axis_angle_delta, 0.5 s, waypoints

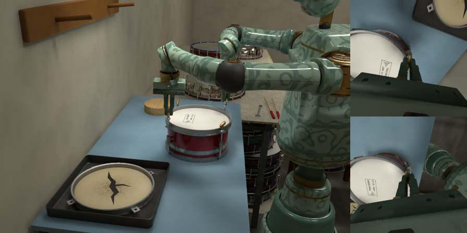R 358 -86 186, -1 0 -100, -95 -32 1, 7. L 563 102 184, 1 -2 -100, 100 7 1, 7. Base. Camera 393 1237 649, 12 -91 -39, -99 -14 2

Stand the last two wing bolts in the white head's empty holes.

right position: 0.0 0.0 -1.3; rotation: 0.85 0.52 0.00 0.5; gripper: 0.0
left position: 0.0 0.0 -1.2; rotation: -0.24 -0.90 0.37 0.1; gripper: 0.0
base: 0.0 0.0 0.0
